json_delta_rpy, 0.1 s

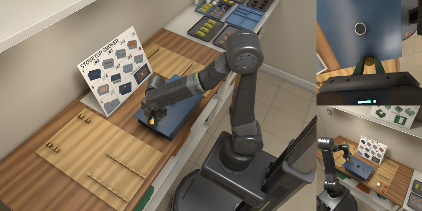R 448 119 103, 0 0 -100, -99 17 0, 29. Base. Camera 95 743 1036, 31 -58 -75, -84 -54 7

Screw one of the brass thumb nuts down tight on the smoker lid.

{"arm": {"rotation": {"roll": -0.1, "pitch": 0.1, "yaw": -11.5}, "grip": 0.00}}
